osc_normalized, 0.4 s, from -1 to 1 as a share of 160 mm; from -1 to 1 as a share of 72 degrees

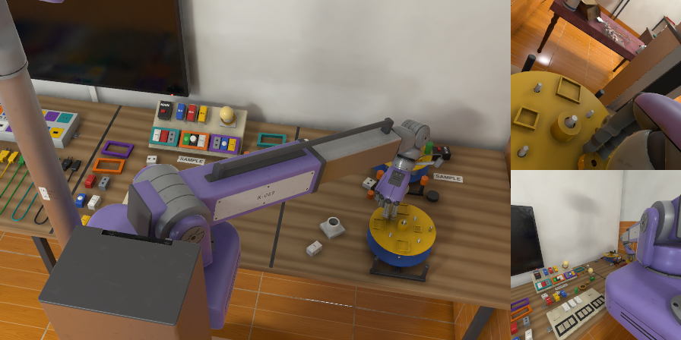R 433 -486 100, 0 -2 -100, -94 34 0, 15, tips 15 33 121, 23 62 122, 6 64 122, -8 28 64, -17 31 56. Base. Camera -623 -305 1312, 68 13 -72, 19 -98 0

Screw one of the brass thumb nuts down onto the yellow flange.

[-0.001, 0.002, -0.001, 0.003, 0.000, -0.115, 1.00, 0.000, 0.000, 0.000, 0.000, 0.000, 0.000, 0.000, 0.000, 0.000, 0.000, 0.000, 0.000, 0.000, 0.000, 0.000, 0.000, 0.000, 0.000]
